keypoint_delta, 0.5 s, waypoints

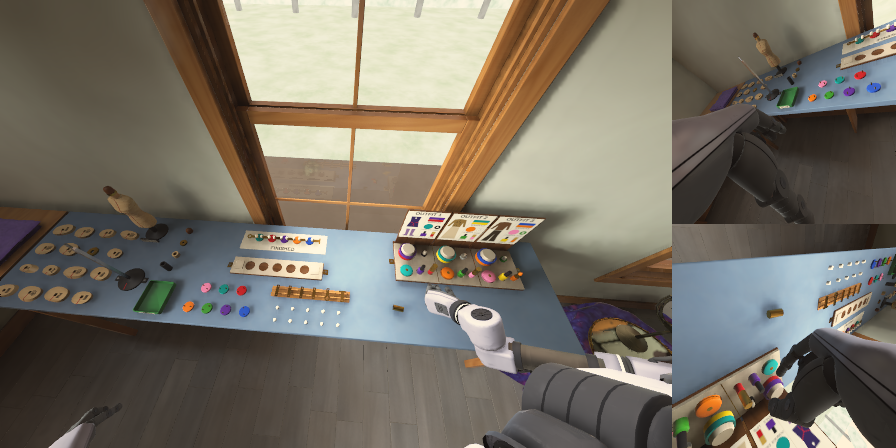R 349 741 260, 40 51 76, -83 55 6, 17, tips 15 25 124, 22 69 125, 5 44 74, -11 40 66, -27 38 59. L -482 669 -92, 0 100 0, 59 0 -81, 96, tips 15 12 123, 26 -105 124, 5 -106 125, -16 -106 122, -40 -102 103. Base. Camera 908, 0 81 59, 100 0 0

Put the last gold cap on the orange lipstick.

R492496515509569422514544446t500500500i500499500m500500500r500500500l500500500 L500500500 B500500500
